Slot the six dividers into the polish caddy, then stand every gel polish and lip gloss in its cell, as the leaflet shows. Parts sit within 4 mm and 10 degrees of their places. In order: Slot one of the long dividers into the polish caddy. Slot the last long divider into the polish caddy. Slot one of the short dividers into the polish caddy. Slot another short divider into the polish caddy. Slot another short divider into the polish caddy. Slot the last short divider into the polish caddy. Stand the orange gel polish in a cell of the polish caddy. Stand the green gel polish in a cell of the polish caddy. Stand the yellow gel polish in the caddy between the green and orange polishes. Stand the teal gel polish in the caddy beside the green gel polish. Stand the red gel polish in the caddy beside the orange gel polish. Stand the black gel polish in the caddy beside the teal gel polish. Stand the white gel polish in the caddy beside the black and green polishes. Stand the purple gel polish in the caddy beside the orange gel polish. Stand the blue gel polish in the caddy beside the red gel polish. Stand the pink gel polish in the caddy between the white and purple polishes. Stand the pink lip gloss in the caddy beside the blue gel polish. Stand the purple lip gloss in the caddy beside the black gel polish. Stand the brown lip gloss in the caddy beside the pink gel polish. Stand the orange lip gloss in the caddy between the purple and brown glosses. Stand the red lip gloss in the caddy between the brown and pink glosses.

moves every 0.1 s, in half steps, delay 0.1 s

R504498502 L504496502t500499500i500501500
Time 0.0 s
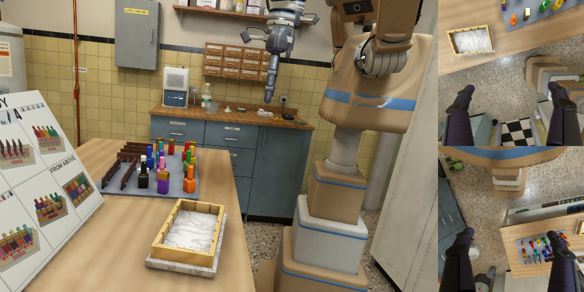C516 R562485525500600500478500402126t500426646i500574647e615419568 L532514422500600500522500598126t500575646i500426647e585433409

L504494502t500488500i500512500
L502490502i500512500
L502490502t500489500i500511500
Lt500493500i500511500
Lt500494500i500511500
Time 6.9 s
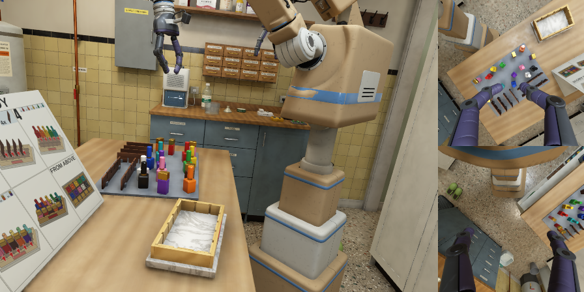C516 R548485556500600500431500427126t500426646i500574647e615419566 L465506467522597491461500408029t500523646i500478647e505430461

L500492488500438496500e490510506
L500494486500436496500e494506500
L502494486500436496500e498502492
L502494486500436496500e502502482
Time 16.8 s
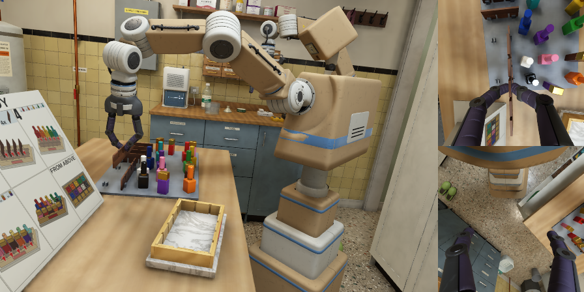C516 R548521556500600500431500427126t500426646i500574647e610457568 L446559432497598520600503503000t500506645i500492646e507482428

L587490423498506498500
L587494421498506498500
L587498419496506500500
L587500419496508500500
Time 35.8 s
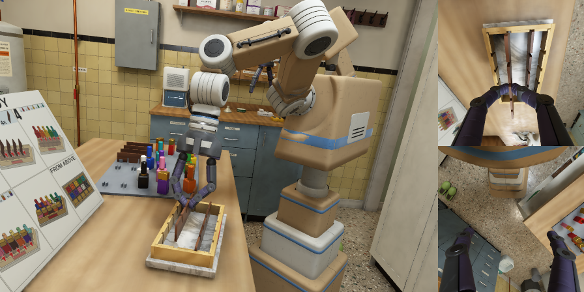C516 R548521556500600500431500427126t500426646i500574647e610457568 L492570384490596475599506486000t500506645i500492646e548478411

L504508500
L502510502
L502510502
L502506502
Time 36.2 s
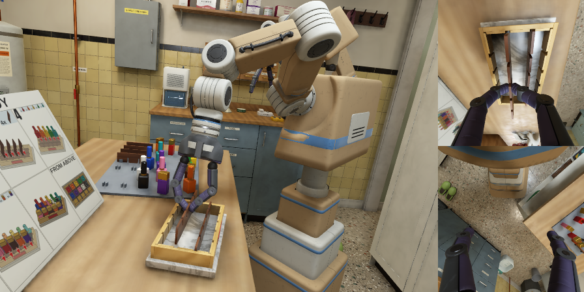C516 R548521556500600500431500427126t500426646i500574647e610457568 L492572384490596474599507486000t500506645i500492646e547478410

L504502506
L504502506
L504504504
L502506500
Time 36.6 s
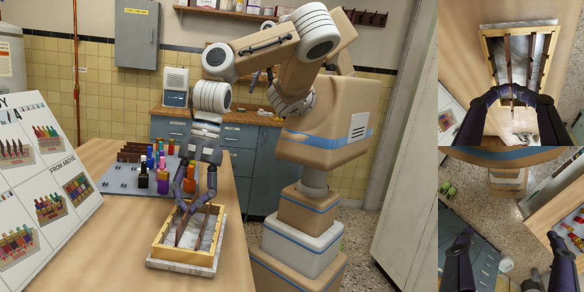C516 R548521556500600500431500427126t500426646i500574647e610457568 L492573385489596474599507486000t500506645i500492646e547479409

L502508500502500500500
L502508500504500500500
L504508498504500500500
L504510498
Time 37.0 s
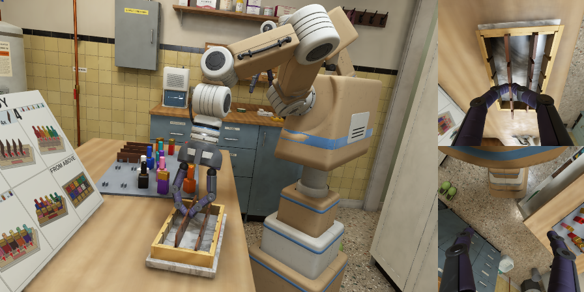C516 R548521556500600500431500427126t500426646i500574647e610457568 L492575385490596475599507486000t500506645i500492646e547481409

L502510500502500500500
L502508500502500500500
L502508500504500500500
hold
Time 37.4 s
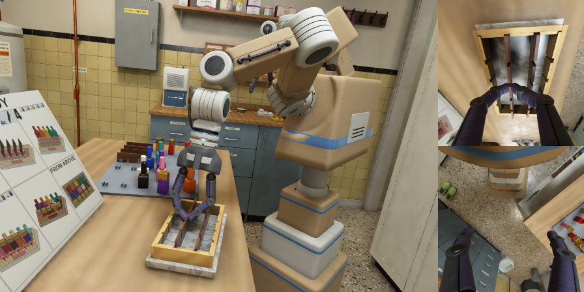C516 R548521556500600500431500427126t500426646i500574647e610457568 L492578385490597477599507486000t500506645i500492646e546482408

hold
hold
Lt500481489i500531481
L504498500t500492496i500514494
L504494500t500501500i500499500
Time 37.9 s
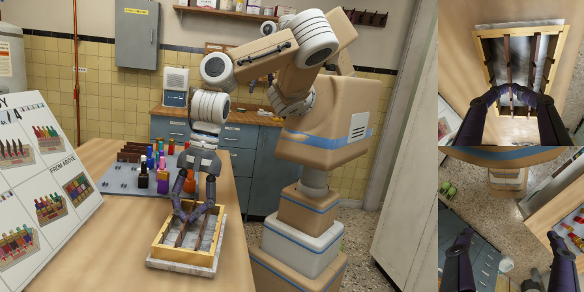C516 R548521556500600500431500427126t500426646i500574647e610458568 L492578385490597478599507486000t500507645i500492646e546482408

L502488500t500503500i500497500
L502472500t500504500i500496500
L498452506500502500500i500497500
L486442530502512500500t500502500
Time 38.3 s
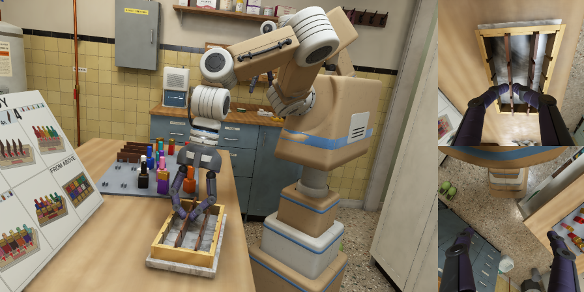C516 R548521556500600500431500427126t500426646i500574647e610457568 L491573385490597478599507486006t500511645i500488647e547480409

L473446556504522498500t500502500i500498500
L461456577504530496500t500503501
L455470587506534496500e464492514
L451480591506536496500e458506505
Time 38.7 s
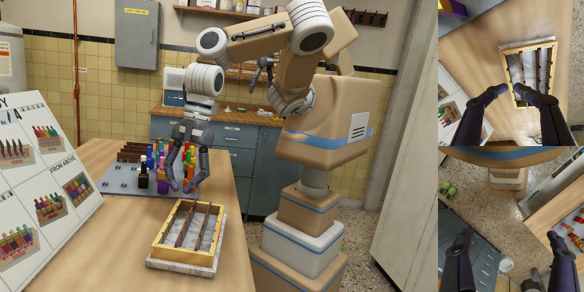C516 R548521556500600500431500427126t500426646i500574647e610458568 L484565399488598483594506467010t500514646i500487647e543475413

L451484591506538496500
L449488593506538496500
L451492593506538496500
L451494593504538496500
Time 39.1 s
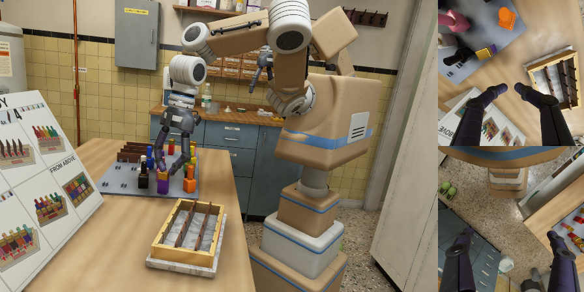C516 R548521556500600500431500427126t500426646i500574647e610457568 L474563415488599489584504447011t500514646i500486647e535475415

L451494593504536496500
L449496593504536494500
L449498593504538494500
L449500593504538494500
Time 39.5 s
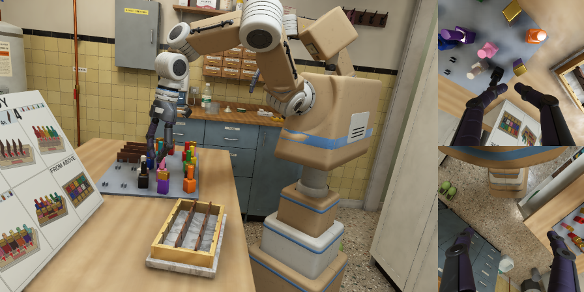C516 R548521556500600500431500427126t500426646i500574647e610457568 L461563437490599494565502424011t500514646i500486647e518476423

L451500591504536496500
L451502593504536496500
L451504593502538496500e441498583
L449504593502538494500e443498595
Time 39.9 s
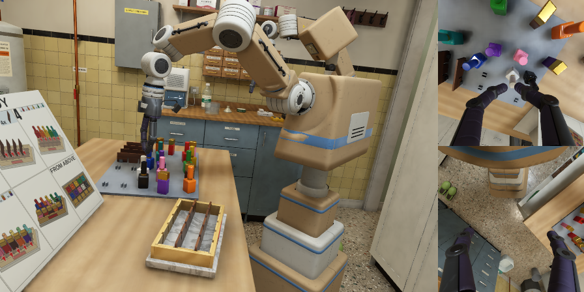C516 R548521556500600500431500427126t500426646i500574647e610457568 L450564455494600498543501410011t500514646i500486647e505476437

L449506593502538494500
L451508591502536496500
L453510587502534496500
L461512573500530498500
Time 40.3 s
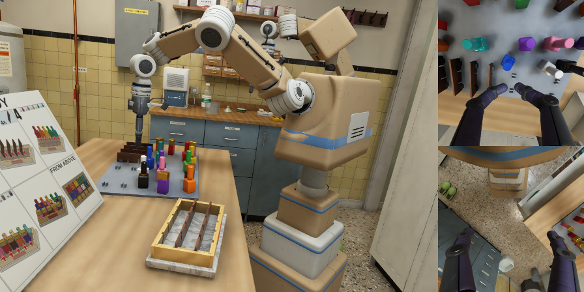C516 R548521556500600500431500427126t500426646i500574647e610457568 L440566474499600499519500402011t500514646i500486647e494478458

L471514558500524498500
L481516538500516500500
L490518520502508500500
L498510506502504502500
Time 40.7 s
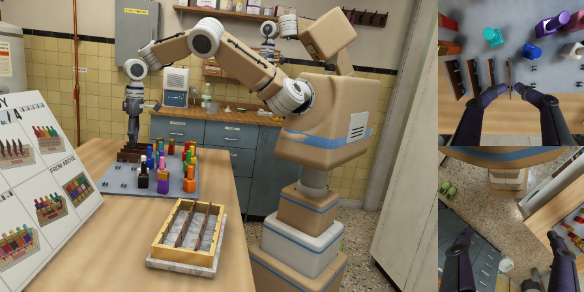C516 R548521556500600500431500427126t500426646i500574647e610457568 L435571483501600499507499400011t500514646i500486647e490483468

hold
hold
hold
L502510500500498500500t500501500i500499500
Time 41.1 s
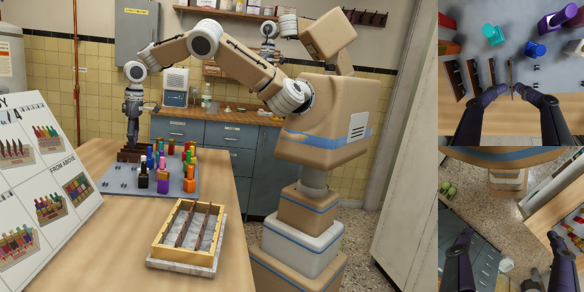C516 R548521556500600500431500427126t500426646i500574647e610457568 L434571483500600500506500400011t500514646i500486647e490483468

L502522498
L502528496
L504526498
L504522500
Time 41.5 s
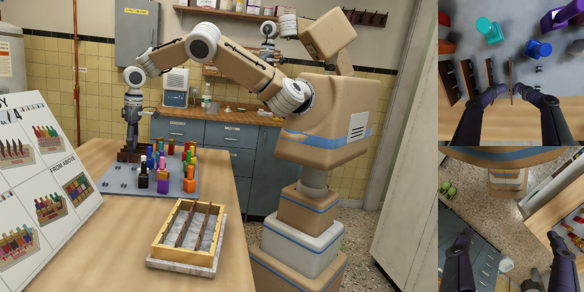C516 R548521556500600500431500427126t500426646i500574647e610457568 L434577483500600500507500400012t500515646i500486647e488486467

L504516500
hold
hold
L504496500
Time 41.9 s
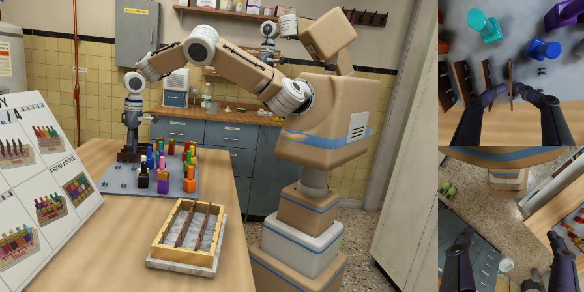C516 R548521556500600500431500427126t500426646i500574647e610457568 L434580483500600500507500400013t500515646i500486647e488487467

hold
Lt500494500i500505500
hold
L504498500t500494500i500505500
L504500500t500494500i500505500
Li500505500
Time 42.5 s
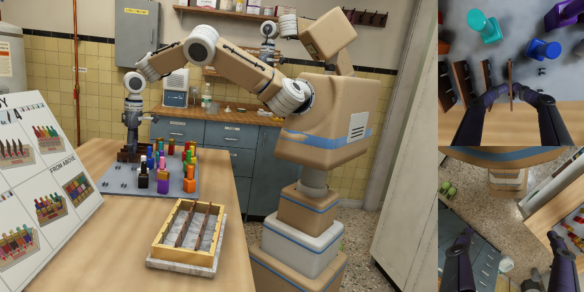C516 R548521556500600500431500427126t500426646i500574647e610457568 L434580483500600500507500400002t500509646i500490647e488488467

Lt500496498i500507497
L504492500t500488493i500520489
L504478500t500480487i500531480
L504458500t500478486i500532479
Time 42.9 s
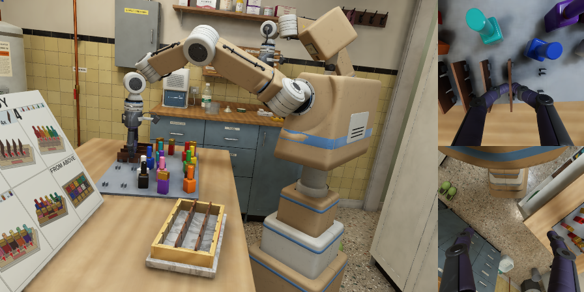C516 R548521556500600500431500427126t500426646i500574647e610457568 L434579483500600500507500400000t500507646i500492646e488487467

L504432496t500478487
L508412490i500532480
L520406470t500479488
L531412446500502500500
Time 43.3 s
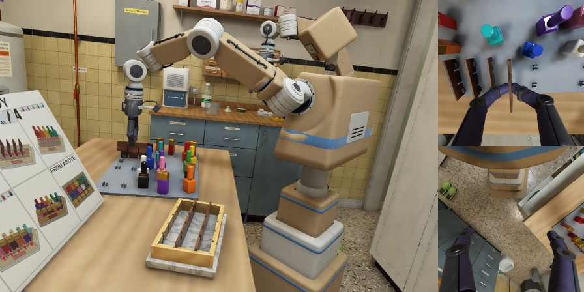C516 R548521556500600500431500427126t500426646i500574647e610457568 L435565481500600500507500400000t500506645i500492646e493478466

L541432423500504500500
L547448409502504500500
L553464399500504498500
L555474397500504498500
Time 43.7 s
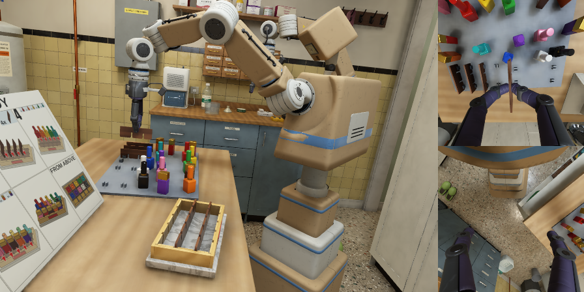C516 R548521556500600500431500427126t500426646i500574647e610457568 L443553466499600502504502400000t500506645i500492646e503470452

L555482397500506498500
L555488395
L557492395498504498500e545490449
L555496397500506498500e543492457
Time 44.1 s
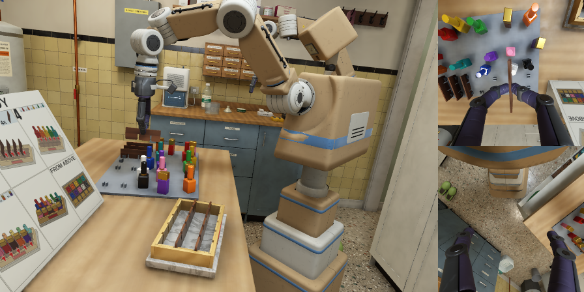C516 R548521556500600500431500427126t500426646i500574647e610457568 L454550445499600503501503400000t500506645i500492646e513467438

L555498397500506498500
L555500395500506500500
L555502397
L555504397498504500500
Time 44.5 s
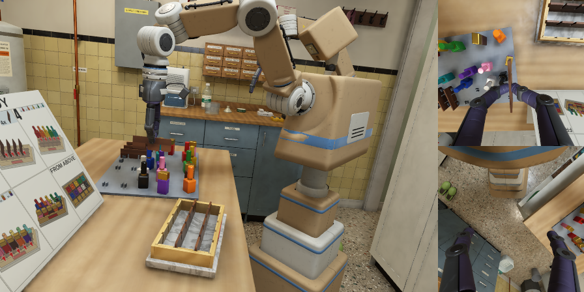C516 R548521556500600500431500427126t500426646i500574647e610457568 L465550424500600504497504400000t500506645i500492646e523467429

L553508397498504498500
L553510399500506498500
L553512401500506500500
L553514397
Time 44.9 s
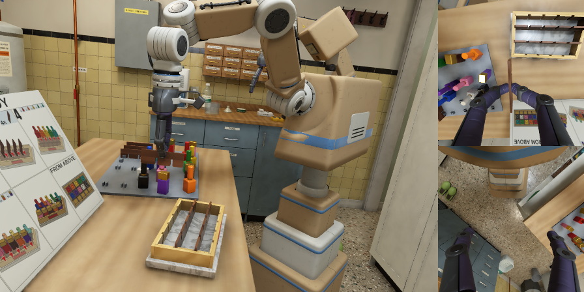C516 R548521556500600500431500427126t500426646i500574647e610457568 L475552403500600505493505400000t500506645i500492646e529469424

L555516397498504500500
L553520399500506500500
L549524405
L547530409498504498500
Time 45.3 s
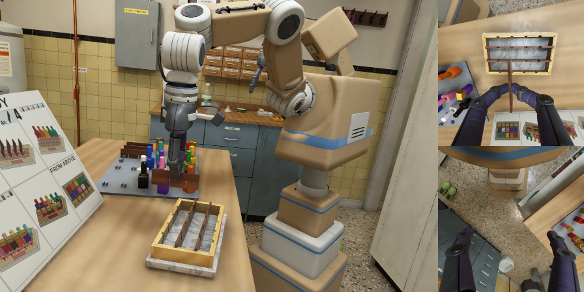C516 R548521556500600500431500427126t500426646i500574647e610457568 L486557383500600506490506401000t500506645i500492646e530474418

L539536427498504498500
L527540450
L516536472
L508528490
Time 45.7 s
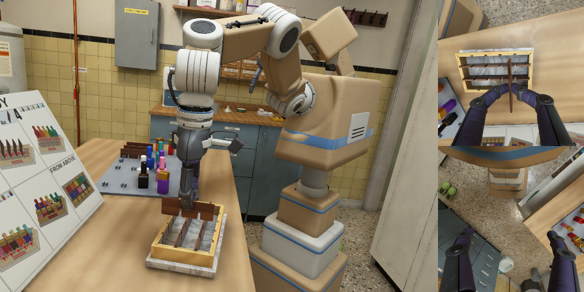C516 R548521556500600500431500427126t500426646i500574647e610457568 L493565369501600506488506401000t500506645i500492646e528481413

L504516500
hold
hold
hold
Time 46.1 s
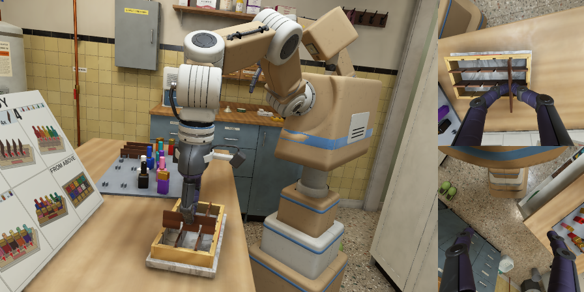C516 R548521556500600500431500427126t500426646i500574647e610457568 L493568369501600505488505401000t500506645i500492646e529482413

Li500533479
hold
L502498502
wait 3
L502498500502502500500
L502500500504502498500
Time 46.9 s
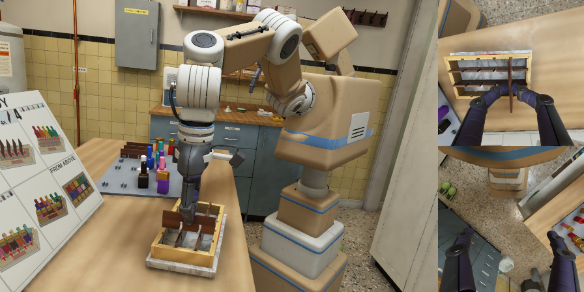C516 R548521556500600500431500427126t500426646i500574647e610457568 L493568369501600506488506401000t500506645i500492646e528483413

L502504500
L502508502
L504508500
L504508500
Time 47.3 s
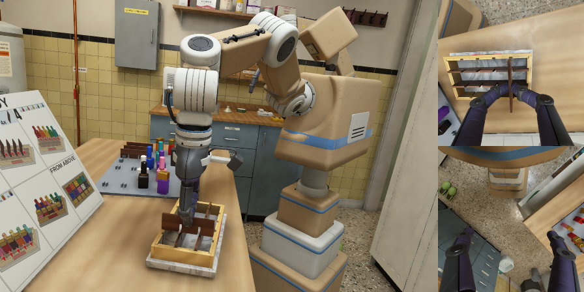C516 R548521556500600500431500427126t500426646i500574647e610457568 L493570369502600507487507401000t500506645i500492646e527484412

L504508500
L502508502
L502508502
L502508502
